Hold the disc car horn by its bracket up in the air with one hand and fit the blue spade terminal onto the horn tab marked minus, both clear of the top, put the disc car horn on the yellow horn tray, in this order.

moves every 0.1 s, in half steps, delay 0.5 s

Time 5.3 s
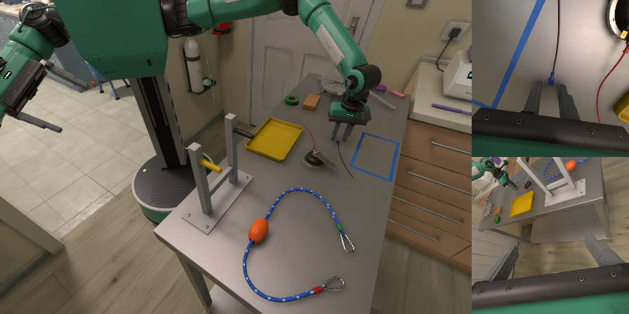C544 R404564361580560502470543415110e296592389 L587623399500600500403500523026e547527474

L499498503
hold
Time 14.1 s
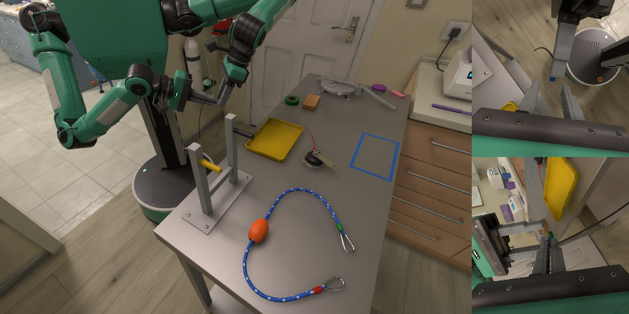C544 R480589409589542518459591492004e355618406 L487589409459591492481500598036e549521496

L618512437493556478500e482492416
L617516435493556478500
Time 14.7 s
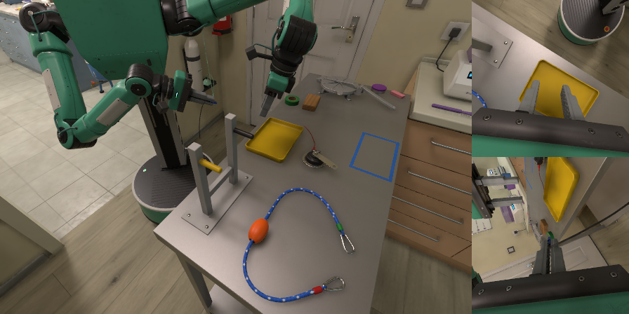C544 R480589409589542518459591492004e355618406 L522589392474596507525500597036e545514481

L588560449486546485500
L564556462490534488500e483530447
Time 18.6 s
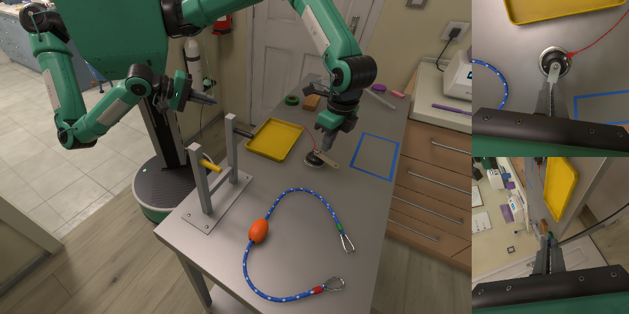C544 R480589409589542518459591492004e355618406 L562602369501600502575498566000e532510450

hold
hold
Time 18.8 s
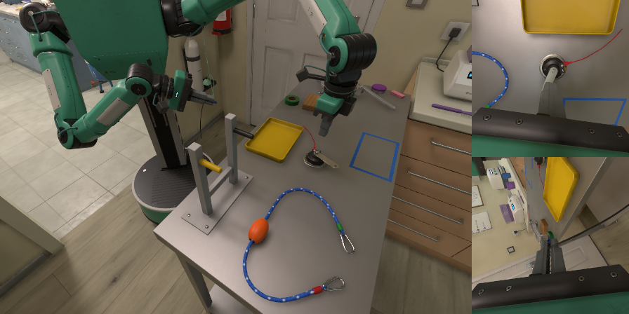C544 R480589409589542518459591492004e355618406 L558593373501600505563496578000e531503453

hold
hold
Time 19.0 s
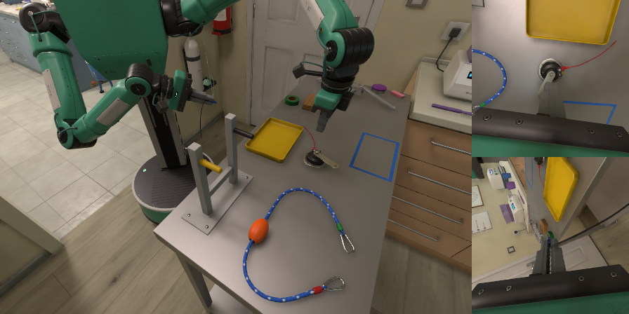C544 R480589409589542518459591492004e355618406 L557592374500600506559495581000e530502453

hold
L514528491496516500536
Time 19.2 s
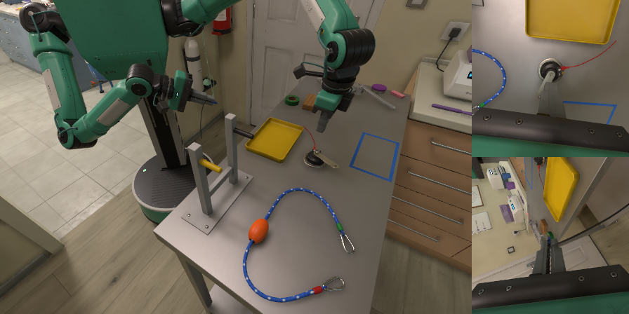C544 R480589409589542518458591492004e355618406 L557592374500600507559494581000e530502453

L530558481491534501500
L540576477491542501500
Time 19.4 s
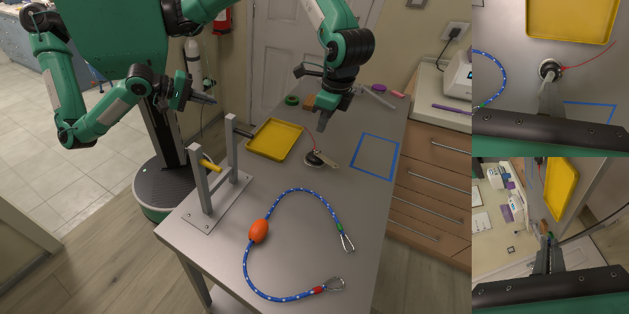C544 R480589409589542518459591492004e355618406 L557592374500600507559495581000e530502453

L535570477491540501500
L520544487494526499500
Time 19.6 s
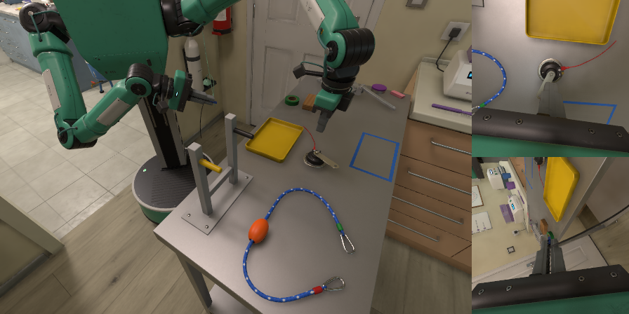C544 R480589409589542518458591492004e355618406 L557592374500600507559494581000e530502453

hold
hold
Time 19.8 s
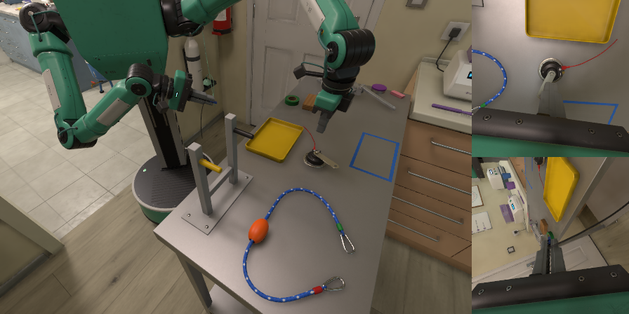C544 R480589409589542518459591492004e355618406 L558594373500600505562496578002e531504453

hold
hold
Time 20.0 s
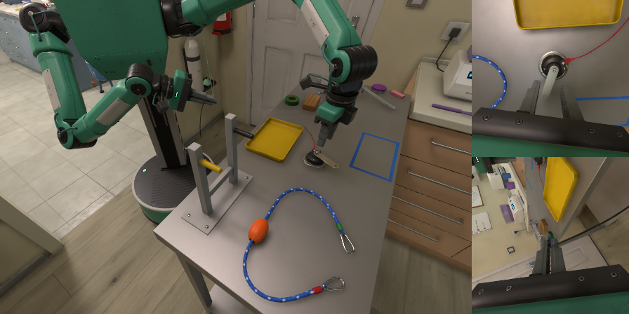C544 R480589409589542518458591492004e355618406 L563602370500600502574498568036e533511450

hold
L497518499
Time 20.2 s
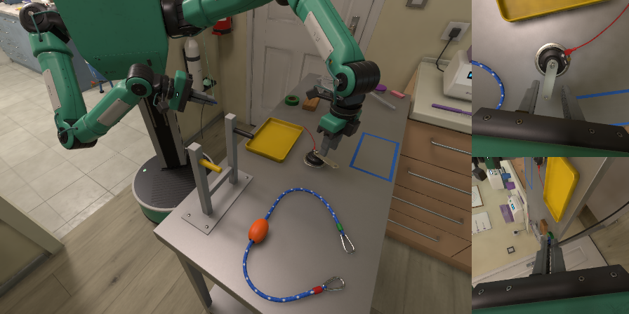C544 R480589409589542518458591492004e355618406 L566608368500600501580500559036e534515449

L496534500
L496542500
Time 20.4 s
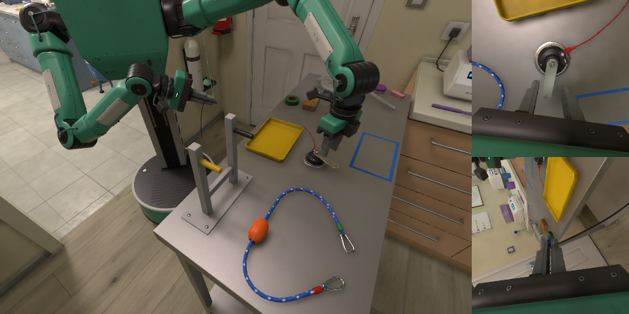C544 R480589409589542518459591492004e355618406 L565608368501600500581499559036e534515449

L497536499
L497532502
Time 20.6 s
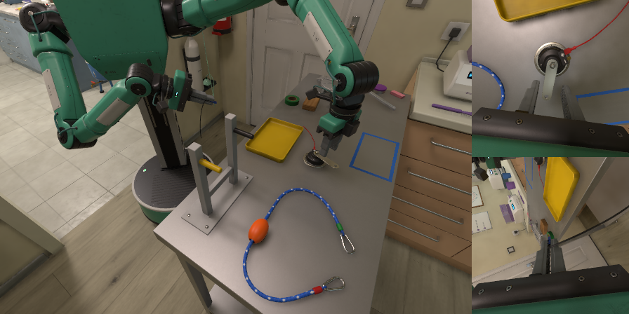C544 R480589409589542518459591492004e355618406 L565608368501600500581499559036e534515449

L497528502e492516479
L497516502e490508480
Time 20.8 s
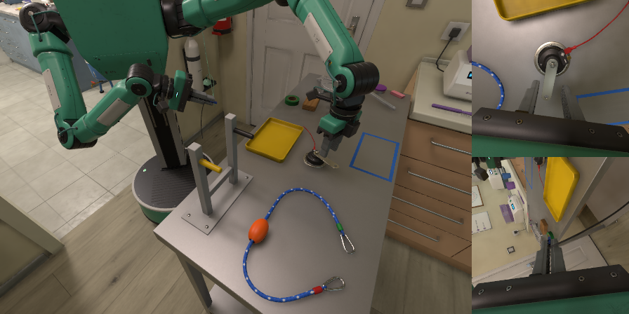C544 R480589409589542518458591492004e355618406 L565609368501600500581500559036e534516448

Le494506487
hold
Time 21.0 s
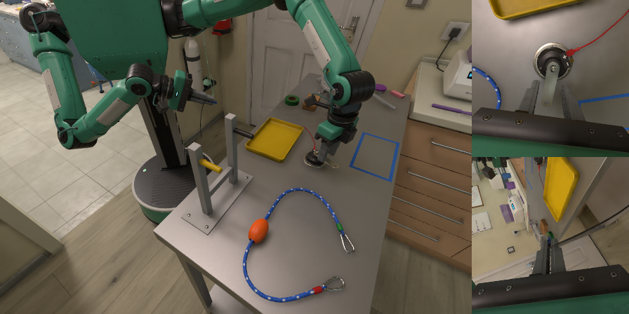C544 R480589409589542518458591492004e355618406 L565614368500600500581499559036e534519447

L498496504498498501464
hold
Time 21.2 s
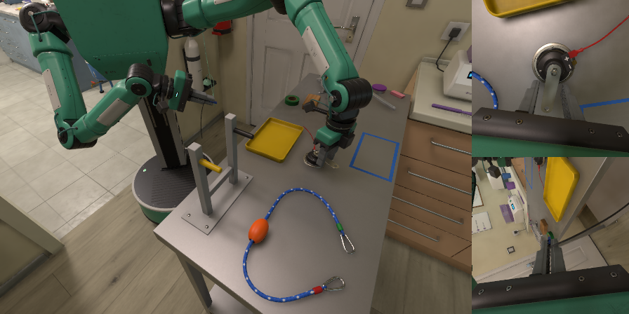C544 R480589409589542518458591492004e355618406 L565618368500600500581499559036e534521446

L498496501500500500500
hold
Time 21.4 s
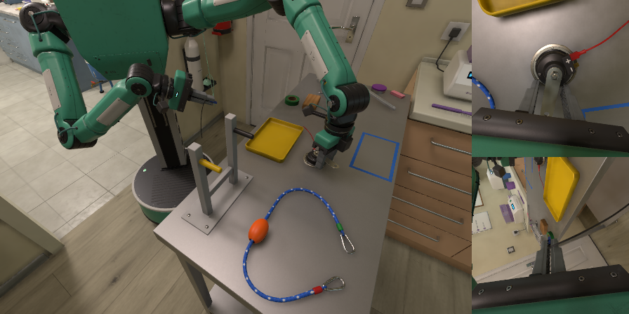C544 R480589409589542518458591492004e355618406 L565620367501600500581499559036e533521444

hold
hold
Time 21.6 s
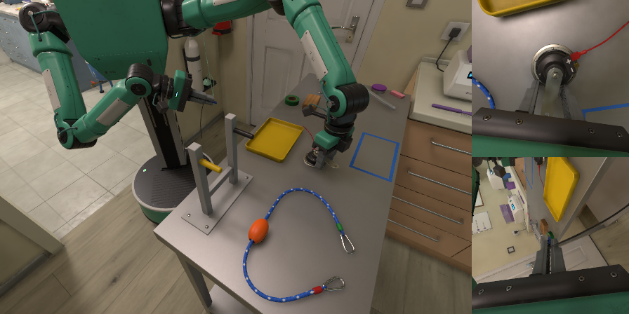C544 R480589409589542518459591492004e355618407 L565620367501600500581499559036e533521444

hold
hold
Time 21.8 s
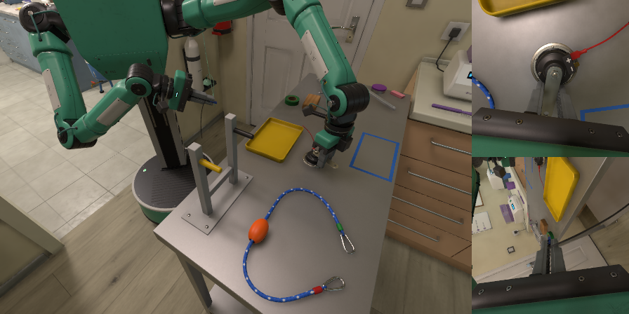C544 R480589409589542518458591492004e355618407 L565620368500600500580500560019e533521444

hold
hold
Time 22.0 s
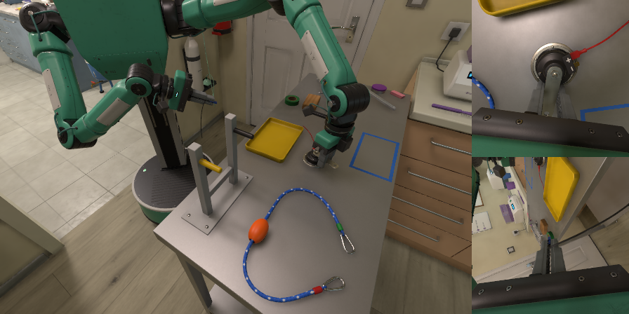C544 R480589409589542518458591492004e355618407 L565620367500600500581500559019e533521444

L496496505
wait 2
L498496501
hold
L498492501
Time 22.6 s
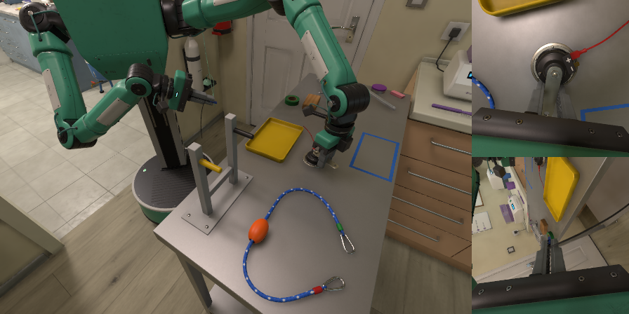C544 R480589409589542518458591492004e355618407 L565620367500600500581500559019e533521444

L497482502
L497464502
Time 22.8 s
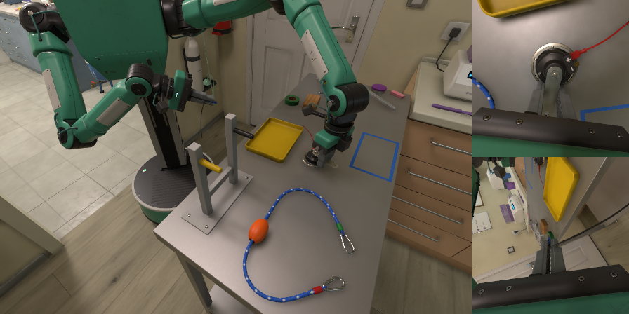C544 R480589409589542518458591492004e355618407 L565620368500600500581500559019e533521444

L493436504500496500500
L489410509503490501500
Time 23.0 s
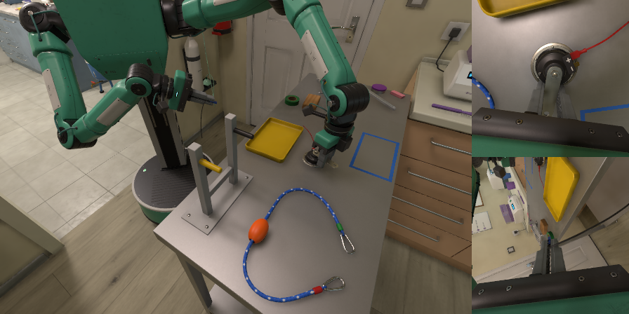C544 R480589409589542518458591492004e355618407 L565620368500600500581500559019e533521444

L479396518506474498500
L468394528511458498500e491446527
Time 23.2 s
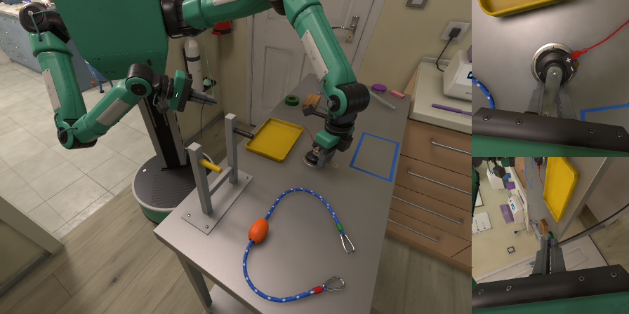C544 R480589409589542518458591492004e355618407 L565620368500600500581500559019e533521444

L452406540513444499500e489446528
L442422551515434502500
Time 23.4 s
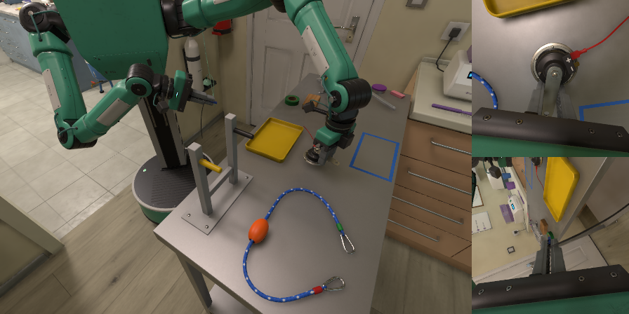C544 R480589409589542518458591492004e355618407 L565616368500600500580500559019e533519445

L432440560517430504500e492454536
L422454564517428504500e498462542
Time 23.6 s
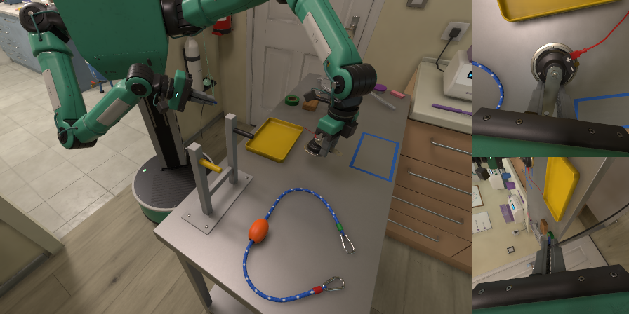C544 R480589409589542518459591492004e355618407 L564606369500600501577500564019e533514448

L416470570516426506500e505474549
L414482569515426509500e512484552
